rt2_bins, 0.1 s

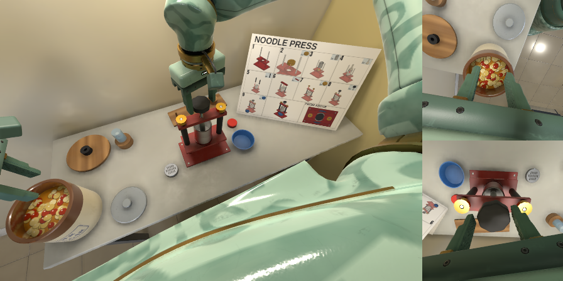R 405 -136 258, -1 0 -100, -21 98 0, 60. L 362 261 253, 0 0 -100, -100 6 0, 41. Base. Head -26 60. Camera 123 -29 584, 45 -22 -87, -43 -90 0

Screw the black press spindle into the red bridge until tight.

0 128 128 128 128 128 129 208 128 128 128 128 128 128 160 128 128 128 128 128
